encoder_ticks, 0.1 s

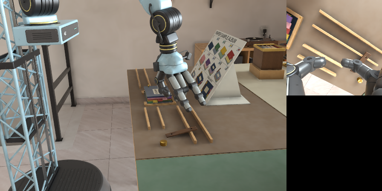R joints 40 49 6 101 3 28 18, 626 -376 91, 8 6 -99, 54 -84 -1, 34, tips 0 -32 158, 30 125 157, 0 26 160, -30 122 160. Torso joints 665. Camera 526 -1330 448, -1 94 -34, 100 -1 -3
2504,2601,2112,3202,2080,2372,2256,34,0,-32,158,30,125,157,0,26,160,-30,122,160,665

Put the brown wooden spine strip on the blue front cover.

2526,2620,2101,3164,2111,2370,2311,33,0,-36,158,30,124,157,0,27,160,-30,125,157,665
